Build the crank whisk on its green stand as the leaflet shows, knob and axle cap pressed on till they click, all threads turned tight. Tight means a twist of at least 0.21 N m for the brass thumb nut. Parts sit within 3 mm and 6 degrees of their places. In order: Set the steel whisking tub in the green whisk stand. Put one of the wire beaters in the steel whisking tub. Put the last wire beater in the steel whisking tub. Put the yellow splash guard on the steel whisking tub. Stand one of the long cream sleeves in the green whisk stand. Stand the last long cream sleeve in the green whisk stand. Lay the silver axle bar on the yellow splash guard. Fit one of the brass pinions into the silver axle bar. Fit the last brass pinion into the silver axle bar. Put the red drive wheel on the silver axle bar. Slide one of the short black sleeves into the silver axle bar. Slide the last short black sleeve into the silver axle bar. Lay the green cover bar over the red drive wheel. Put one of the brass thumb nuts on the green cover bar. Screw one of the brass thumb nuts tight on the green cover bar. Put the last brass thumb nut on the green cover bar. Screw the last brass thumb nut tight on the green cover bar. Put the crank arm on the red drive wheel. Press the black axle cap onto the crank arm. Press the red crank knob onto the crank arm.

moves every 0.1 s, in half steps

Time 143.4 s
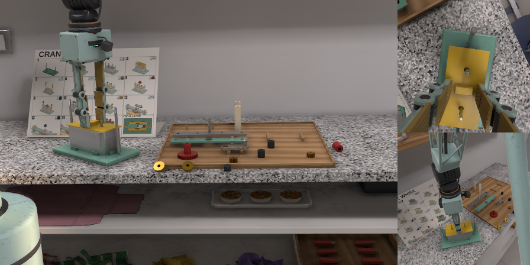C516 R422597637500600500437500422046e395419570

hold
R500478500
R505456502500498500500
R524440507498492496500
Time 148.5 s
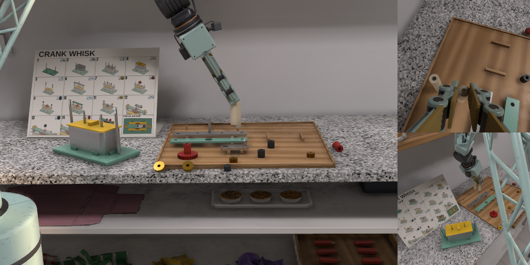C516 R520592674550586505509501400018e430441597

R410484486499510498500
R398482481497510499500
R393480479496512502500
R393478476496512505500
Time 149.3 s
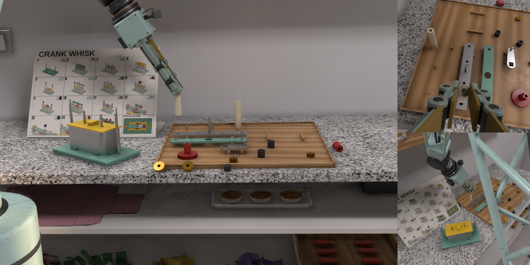C516 R479581663552586499495502400018e403427585

R408456457496512505500
R405456463496514505500
R400462472496514505500
R396468482496512505500
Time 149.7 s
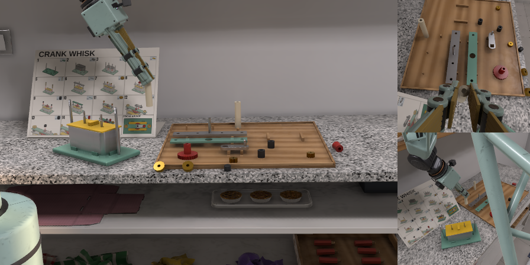C516 R456571655551586494486502401018e391420575

R394476490497512504500
R391480496497512504500
R390482499497512504500
R389482502496514505500
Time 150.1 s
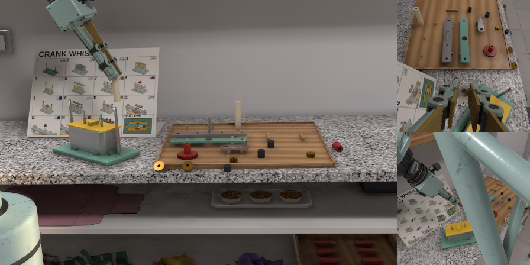C516 R435567653551586491480502402018e381418571

R391482501496514505500
R391482501497512504500
R397482499497510504500
R408486498497510504500
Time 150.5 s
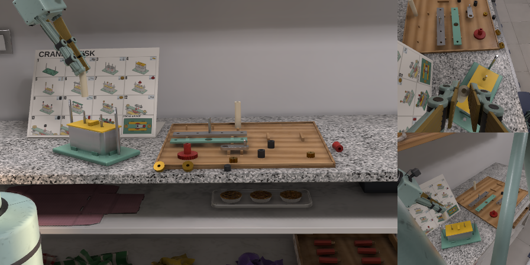C516 R410562653550586486472501404018e372418571

R432494501498510505500
R455500502
R480502502
R494502501
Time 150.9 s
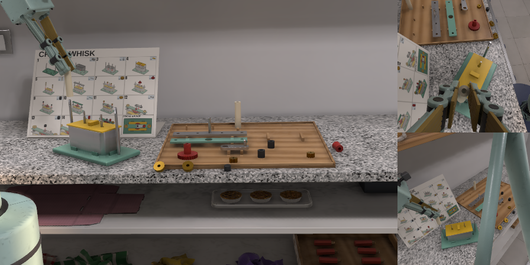C516 R402562653548586484468500405018e369418572

hold
hold
R499506498
R497514499
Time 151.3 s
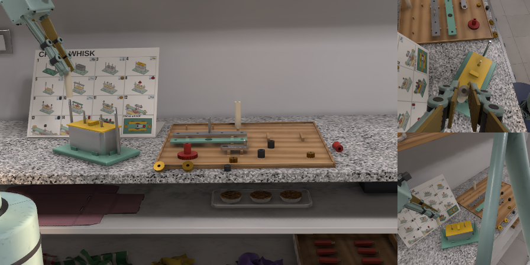C516 R401562653547587484468500405018e369418572

R497516499499502498500
R498512501
R498508501498500501500
R500502500
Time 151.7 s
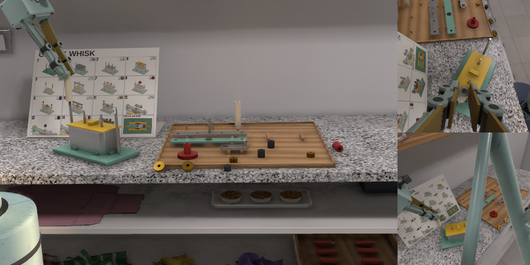C516 R401565653548586483467499406018e369419575

hold
hold
R500516500
R500532500
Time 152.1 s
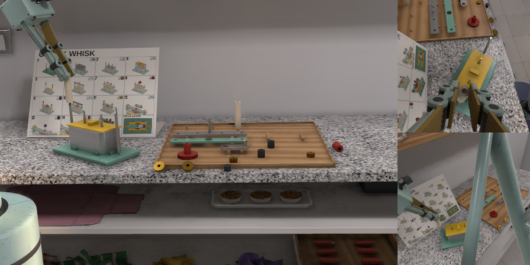C516 R401567653547587483467499405018e369419575

R500540500
R500538500
R500538500
R500540500
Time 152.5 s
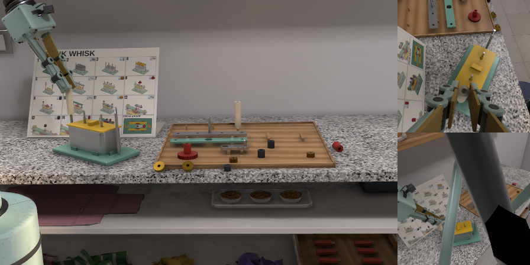C516 R401575653547586483467499405018e368422581

R500540500
R499540498
R499540498
R500538500
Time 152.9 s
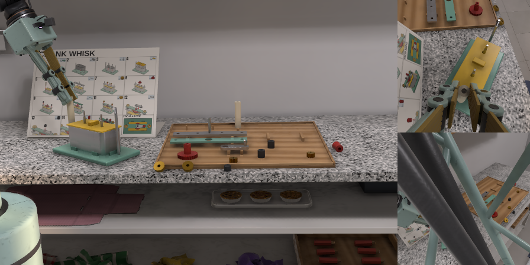C516 R401585653548586483467500405018e368425587

R500540500
R500540500
R499538498
R499538498
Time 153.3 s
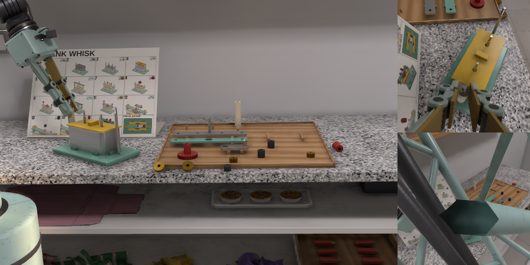C516 R401594653548586483467499406018e367428593

R500534500
R500526500
R500514500
hold
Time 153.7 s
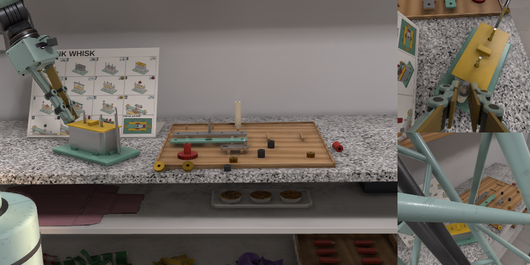C516 R401598653547586483467499405018e367430597

hold
hold
R500500500500500500521
hold
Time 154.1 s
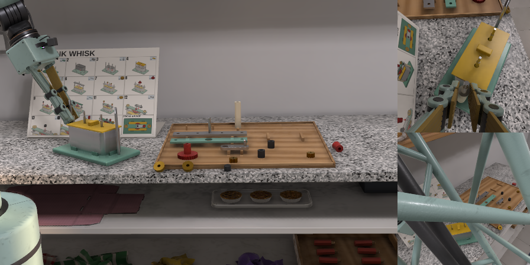C516 R401598653547586483467499405021e367430597

hold
hold
hold
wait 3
R500482500
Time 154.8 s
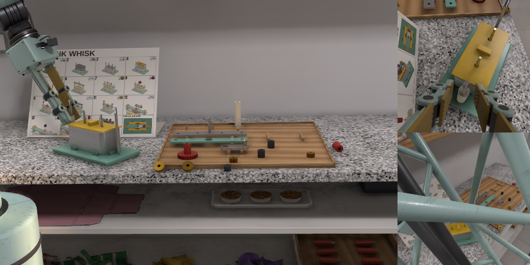C516 R401598653547586483467499405039e367430597

R500460500
R499442498
R504438498
R520442491502502504500
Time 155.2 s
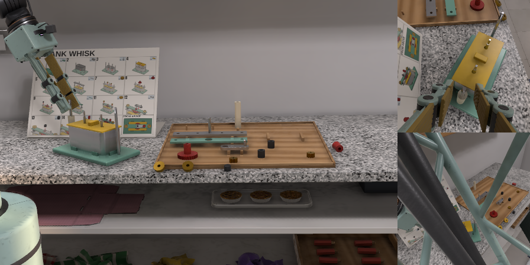C516 R401587653547587483468499405039e368426589

R541452484502504508500
R570472478504504511500
R585492476506504515500
R596502484507506517500
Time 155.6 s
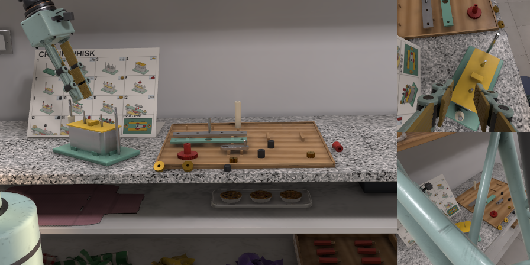C516 R412581649540590485466500406039e377420577

R597504497507506517500
R597506506508504514500
R599504510509504513500
R601506513509504513500
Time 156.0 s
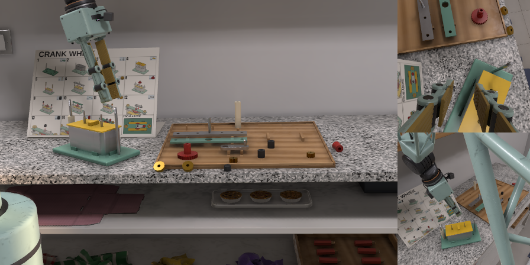C516 R433582649526596488462499408039e391420575

R605506513509504513500
R605508513509504513500
R606508515509506513500
R606508515509506513500
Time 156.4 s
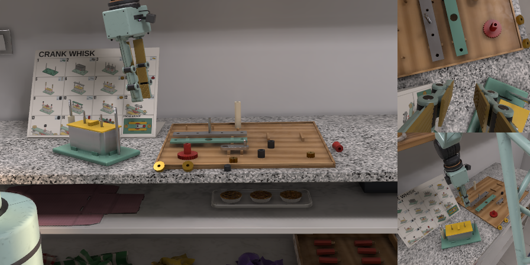C516 R455583652513599494458500409039e406424577

R606508515509504513500
R605506513511504512500
R606508515511506512500
R605508513510506515500
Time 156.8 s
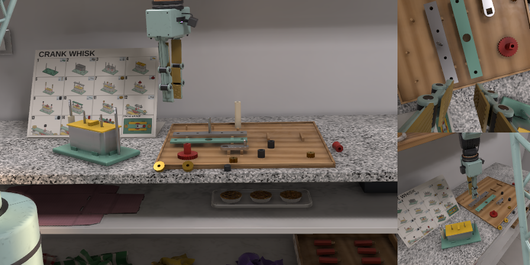C516 R481585655499600500454500411039e424430580

R606510515510504515500
R605512520510504515500
R601512527510506515500
R600514536510506515500
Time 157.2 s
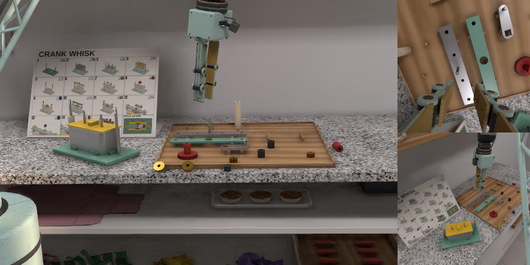C516 R504586660486599507451499413039e444441584

R596516546513506516500
R588518557513508516500
R584520566513508516500
R573520571515506515500
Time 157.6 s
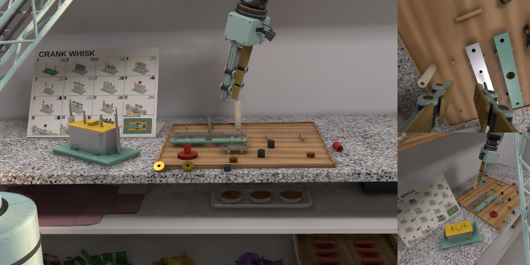C516 R524589671474595514447498415039e464458591

R562522571514506513500
R545518562513506511500
R530514547511504508500
R515508528
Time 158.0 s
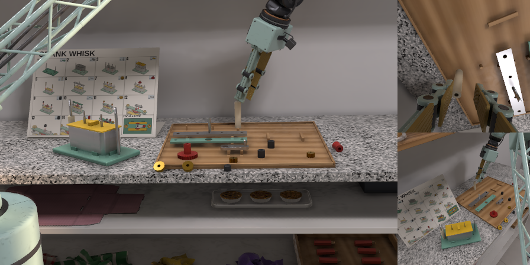C516 R534593683465591521445498416039e477475597

R506504515505502502500
hold
hold
hold
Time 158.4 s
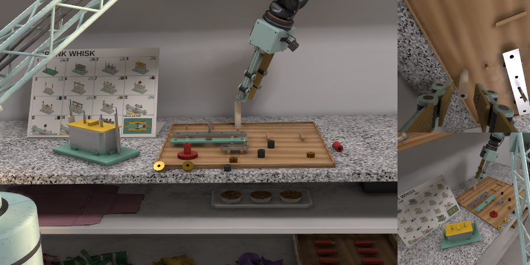C516 R535593685465591523445499417039e478477597

hold
R493514504
R486528508
R484536509
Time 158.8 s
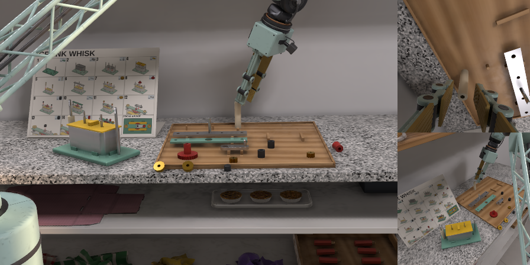C516 R534596686465591523445500417039e478477598

R486532508
R489530508
R489528508
R494516506
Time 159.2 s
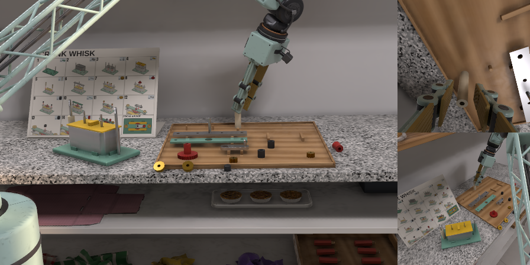C516 R531603688465591523445500417039e478478600

hold
hold
R500500500500500500460
hold
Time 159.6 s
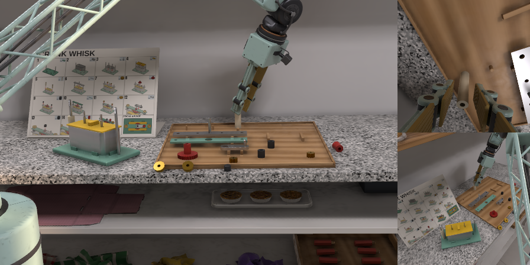C516 R531604688465591523445500417033e477478600

hold
hold
hold
hold
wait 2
